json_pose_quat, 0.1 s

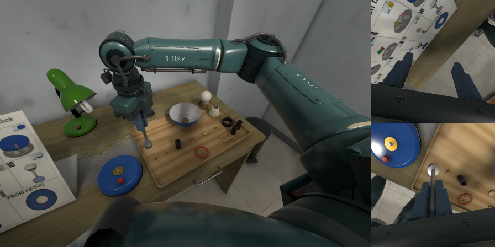R 433 -19 191, 0 0 -100, 77 -64 0, 9. L 381 361 301, 1 0 -100, -85 -52 -1, 64. Base. Head -22 45. Camera 105 -30 499, 66 -26 -71, -37 -93 0
{"right": {"position": [0.433, -0.019, 0.191], "rotation": [0.001, 0.906, 0.424, 0.002], "gripper": 0.009}, "left": {"position": [0.381, 0.361, 0.301], "rotation": [0.003, -0.871, 0.491, -0.005], "gripper": 0.064}, "base": [0.000, 0.000, 0.000], "head": [-0.380, 0.784]}

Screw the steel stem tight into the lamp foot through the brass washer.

{"right": {"position": [0.424, 0.036, 0.195], "rotation": [0.001, 0.882, 0.471, 0.002], "gripper": 0.000}, "left": {"position": [0.381, 0.361, 0.300]}}
